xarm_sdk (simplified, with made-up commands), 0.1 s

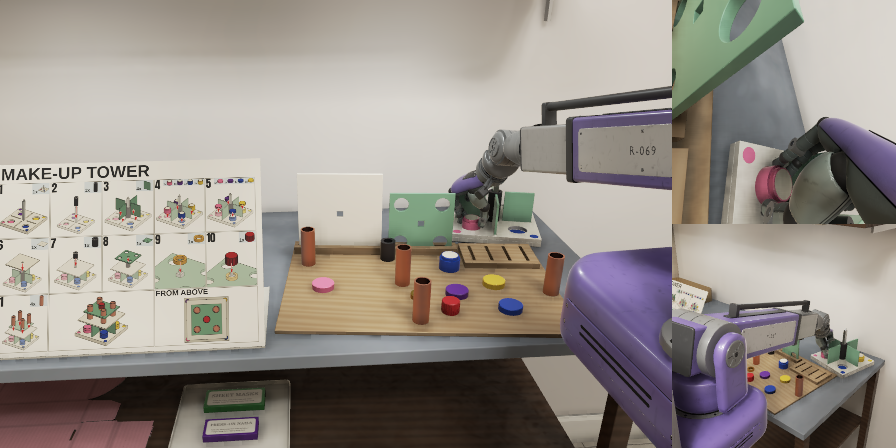R 758 63 40, 19 -28 -94, 82 57 0, 32, tips 15 20 122, 24 68 124, 6 68 123, -8 29 64, -17 31 57. Base. Camera -376 524 538, 91 -13 -39, -14 -99 -1
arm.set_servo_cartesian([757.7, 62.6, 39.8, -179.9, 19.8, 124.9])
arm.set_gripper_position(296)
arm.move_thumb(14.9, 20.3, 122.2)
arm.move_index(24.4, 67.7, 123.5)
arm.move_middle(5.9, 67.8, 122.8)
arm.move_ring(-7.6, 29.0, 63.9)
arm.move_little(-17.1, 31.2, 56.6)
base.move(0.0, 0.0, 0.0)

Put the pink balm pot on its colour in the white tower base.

arm.set_servo_cartesian([756.8, 62.5, 36.1, -179.9, 19.8, 124.9])
arm.set_gripper_position(159)
arm.move_thumb(16.8, 41.1, 117.0)
arm.move_index(22.6, 55.9, 121.2)
arm.move_middle(5.6, 58.2, 119.2)
arm.move_ring(-7.8, 29.2, 62.5)
arm.move_little(-16.5, 31.1, 57.6)
